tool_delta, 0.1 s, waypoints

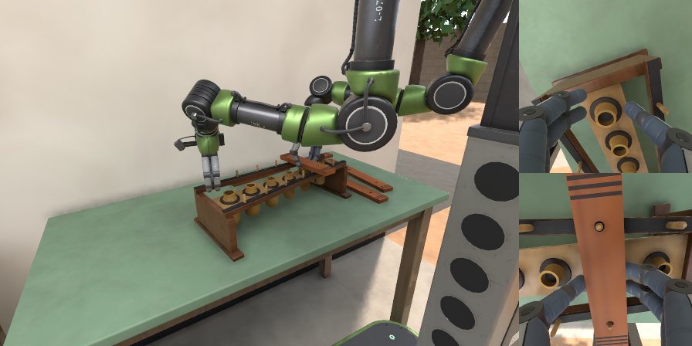R 144 324 887, 1 100 1, 81 -1 58, 40, tips 0 -29 144, 12 28 146, -12 28 146. L -143 304 696, 0 100 0, -19 0 98, 44, tips 0 31 146, 12 -30 147, -12 -30 147. Base. Camera 475, -2 38 93, 100 4 0

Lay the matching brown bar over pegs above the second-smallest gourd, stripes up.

R500501502500500500486t500521493i500483495m500483496 L500501500500499500500t500500500i500499500m500500500
